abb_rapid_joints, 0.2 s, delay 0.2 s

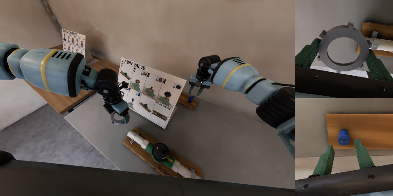R joints 106 25 -85 51 -97 86 -137, 657 -258 100, 0 -1 -100, 30 95 -1, 40. L joints 136 36 -123 118 -83 65 41, 431 164 135, 1 0 -100, -56 -83 0, 87. Torso joints 426. Base. Head 5 48. Camera 182 7 553, 67 6 -74, 9 -100 0
T_ROB_R: MoveAbsJ [105.6,24.8,-84.9,50.9,-97.3,86.3,-136.6], vmax, fine, tool0;
T_ROB_R: g_MoveTo 40.0;
T_ROB_L: MoveAbsJ [136.1,35.8,-122.7,117.5,-83.0,64.9,40.9], vmax, fine, tool0;
T_ROB_L: g_MoveTo 86.8;
Set_torso [426.3];
Set_base [0.0,0.0,0.0];
Set_head [4.9,48.1];

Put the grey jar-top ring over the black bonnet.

T_ROB_R: MoveAbsJ [105.4,24.7,-84.9,50.7,-97.3,86.1,-136.7], vmax, fine, tool0;
T_ROB_L: MoveAbsJ [135.0,21.4,-118.7,120.7,-83.3,62.8,84.2], vmax, fine, tool0;
T_ROB_L: g_MoveTo 76.9;
Set_torso [427.3];
Set_base [0.0,0.3,0.0];
Set_head [5.1,48.2];
